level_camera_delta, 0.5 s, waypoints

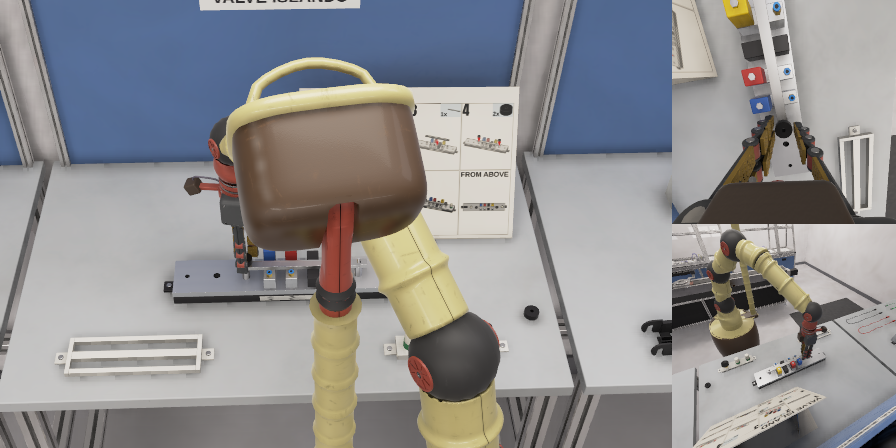R -154 1295 1183, 0 100 0, -9 0 -100, 31. Base. Camera 1386, 1 72 70, 100 -1 0

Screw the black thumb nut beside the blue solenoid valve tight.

R502480500500423500500 B501500500
